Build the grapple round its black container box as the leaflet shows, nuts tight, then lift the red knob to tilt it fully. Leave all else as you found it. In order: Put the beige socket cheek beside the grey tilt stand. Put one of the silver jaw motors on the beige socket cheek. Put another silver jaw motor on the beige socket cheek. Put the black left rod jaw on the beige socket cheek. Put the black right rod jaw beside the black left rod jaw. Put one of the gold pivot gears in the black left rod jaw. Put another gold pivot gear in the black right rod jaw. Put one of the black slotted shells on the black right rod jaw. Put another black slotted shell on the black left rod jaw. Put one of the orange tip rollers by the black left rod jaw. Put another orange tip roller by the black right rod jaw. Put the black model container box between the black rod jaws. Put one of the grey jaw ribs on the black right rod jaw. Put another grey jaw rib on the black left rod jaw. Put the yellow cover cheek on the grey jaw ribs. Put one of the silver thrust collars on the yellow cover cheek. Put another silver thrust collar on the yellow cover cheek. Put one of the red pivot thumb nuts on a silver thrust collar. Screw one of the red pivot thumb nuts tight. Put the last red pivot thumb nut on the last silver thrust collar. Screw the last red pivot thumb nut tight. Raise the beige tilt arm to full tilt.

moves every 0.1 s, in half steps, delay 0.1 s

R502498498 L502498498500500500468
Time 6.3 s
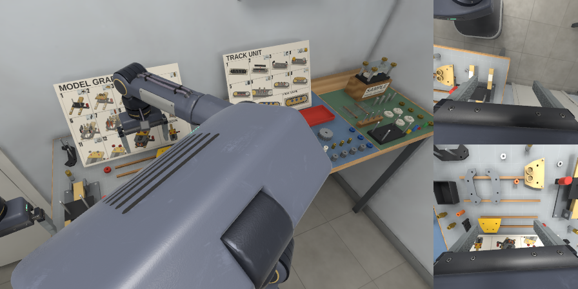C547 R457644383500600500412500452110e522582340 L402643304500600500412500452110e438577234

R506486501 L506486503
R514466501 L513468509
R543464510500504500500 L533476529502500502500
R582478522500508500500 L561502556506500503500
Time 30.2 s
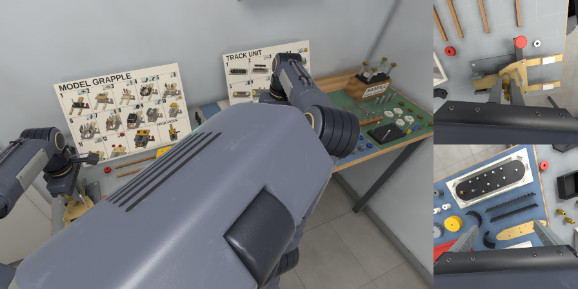C547 R559647413500600500401500485110e562579335 L409665348500600500515500401015e420582274

hold
L500502498500500500510
L500502498500500500508
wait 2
L500484498
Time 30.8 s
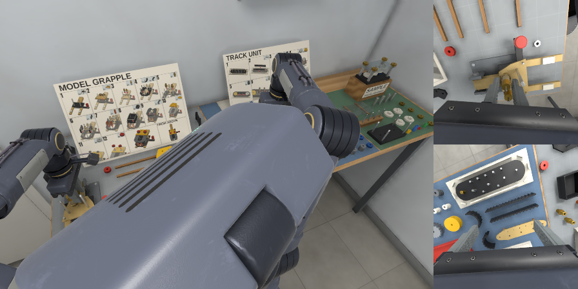C547 R559647413500600500401500485110e562579335 L409665348500600500515500401023e420582274

L500458498
L500434500
L500424500
L491436511500490496525
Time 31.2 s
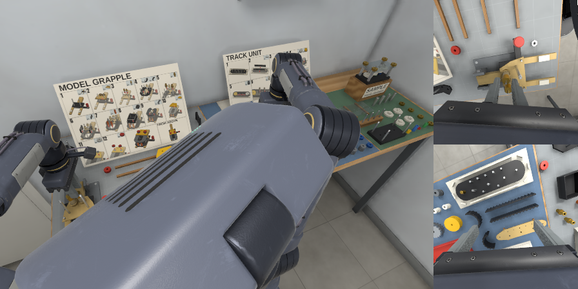C547 R559647413500600500401500485110e562579335 L409653348500600500515500401023e422581272

L477464532503476490500
L462502555506460484500e473526550
L450534573508446481500e461538564
L443550585510440479500
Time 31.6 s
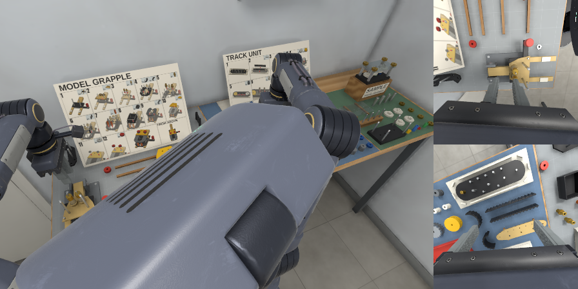C547 R559647413500600500401500485110e562579335 L401651360510599505542500409048e417586282

L439554590514438481500
L437554592516436481500
L437552592520436484500
L437552590521436486500
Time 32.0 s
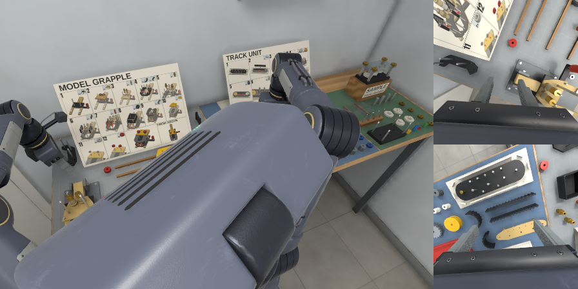C547 R559647413500600500401500485110e562579335 L388663380518596522579500438048e410597296

L440550582521438488500
L456548562517454494500
L475550534510476497500
L491538511504494500500
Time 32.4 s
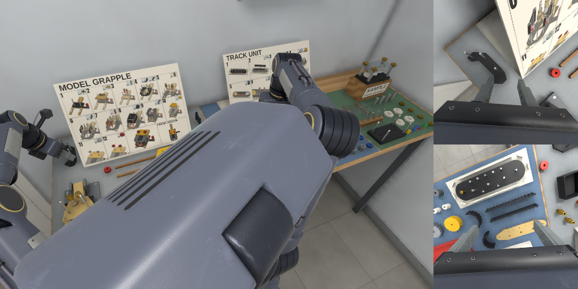C547 R559647413500600500401500485110e562579335 L378673393514592537594499467048e406606303

L498516502
L500502500
hold
hold
L500512496
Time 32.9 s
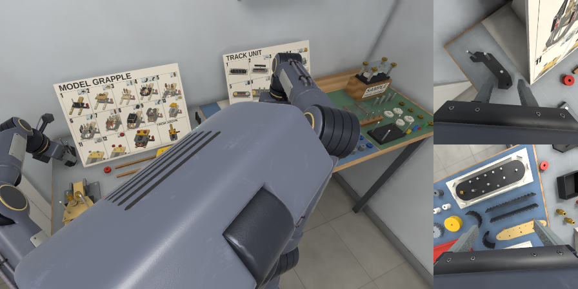C547 R559647413500600500401500485110e562579335 L377677394513591538595500468048e406607304

L501526494
L498528496
L500522498500500500460
L500512498500500500460
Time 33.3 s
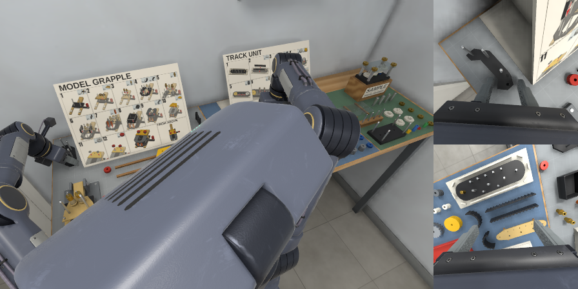C547 R559647413500600500401500485110e562579335 L377682394513592538595500467048e405608304

L500502498500500500460
hold
L500498498502500500460
L500498498502500500467
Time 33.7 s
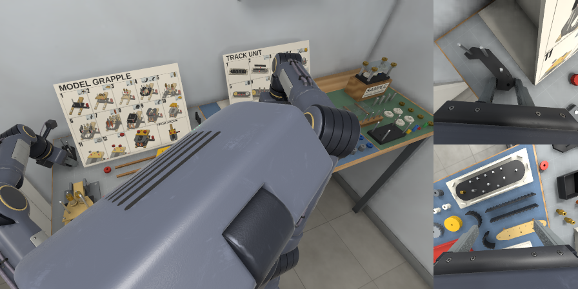C547 R559647413500600500401500485110e562579335 L377683394513591538595500467033e405608304

L500494496
L503474492
L508450481500502500500
L521436450498508500500e507454450
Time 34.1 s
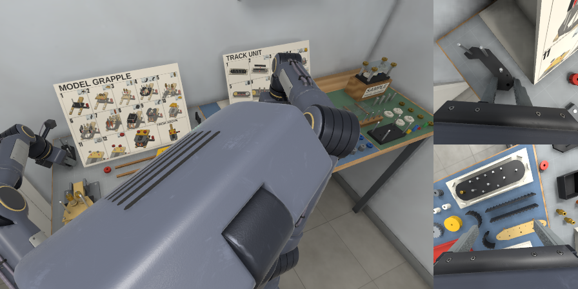C547 R559647413500600500401500485110e562579335 L378679393513591539594500467032e406605301

L532436417498514502500
L540436399498516502500
L548438400496522500500
L555436409494548503500
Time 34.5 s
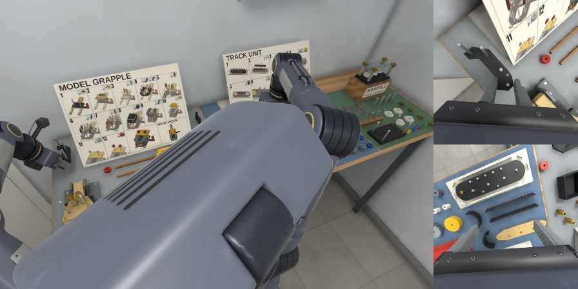C547 R559647413500600500401500485110e562578335 L385665375516592536591501458032e410590283

L562434422491576507500
L565438436491586507500
L563448450491588507500
L558466466493592505500
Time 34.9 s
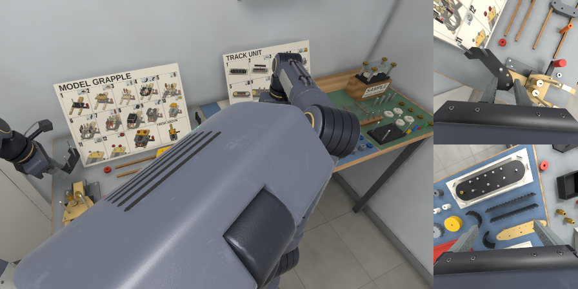C547 R559647413500600500401500485110e562578335 L400651358527595516548501412032e413586276

L554484479498594502500
L553498489500592500500
L555504493500592500500e492520537
L554512499500588500500
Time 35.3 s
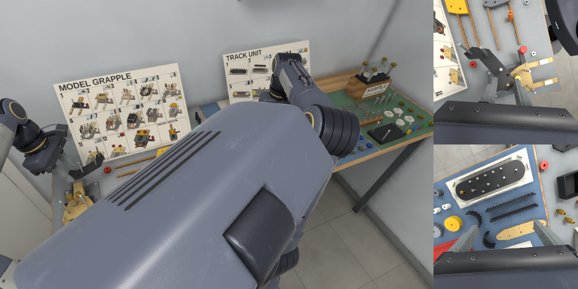C547 R559647413500600500401500485110e562579335 L412649356529595494479500402032e412589282

L552520505500588500500
L547524509496588500500
L541528512494588499500
L540538518494590497500
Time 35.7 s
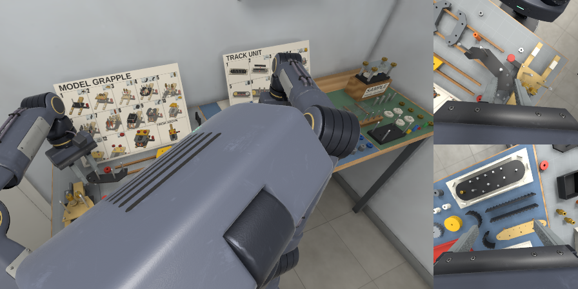C547 R559647413500600500401500485110e562579335 L422655358519595474422499438032e413594294

L542544522492586497500
L544548526492588499500
L543550530492588499500e523542569
L539546528492588497500
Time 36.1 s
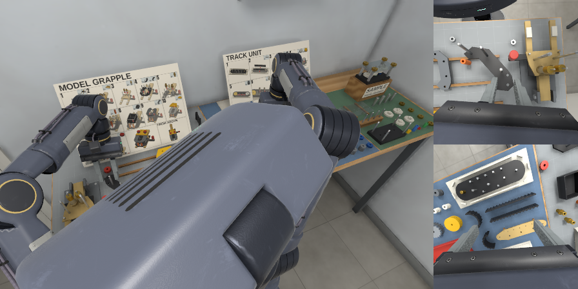C547 R559647413500600500401500485110e562579335 L431664363501593463400498493032e418602310

L532544525494582497500
L522548516496552498500
L515552510
L506544503
